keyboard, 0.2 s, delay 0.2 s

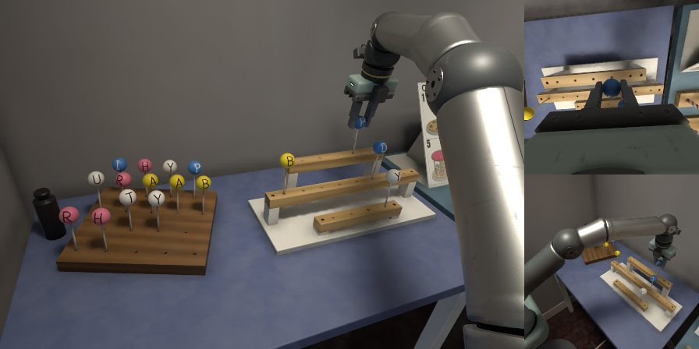R 266 321 797, -4 99 14, 93 -1 36, 32. Base. Camera 543, 3 52 85, 100 -6 0

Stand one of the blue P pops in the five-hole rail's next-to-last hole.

> z6
